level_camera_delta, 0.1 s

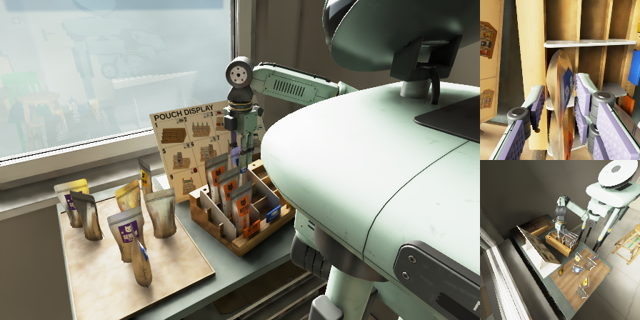R 0 403 761, -1 100 0, 70 0 -71, 31. Base. Camera 585, 0 48 88, 100 0 0

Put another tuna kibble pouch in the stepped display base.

R501491499 B500500500
